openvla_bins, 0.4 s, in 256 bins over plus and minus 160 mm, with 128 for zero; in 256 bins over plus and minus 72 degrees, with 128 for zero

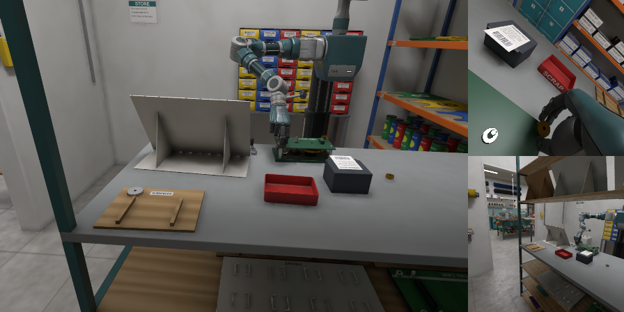R 189 -58 1094, -3 92 39, 3 39 -92, 23, tips 13 27 124, 23 65 125, 7 65 125, -10 43 56, -22 41 51. Base. Camera 455, 2 -92 -39

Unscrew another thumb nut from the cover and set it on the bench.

128 128 127 125 196 156 86 129 124 128 128 133 128 128 134 128 128 128 131 128 127 129 128 128 128
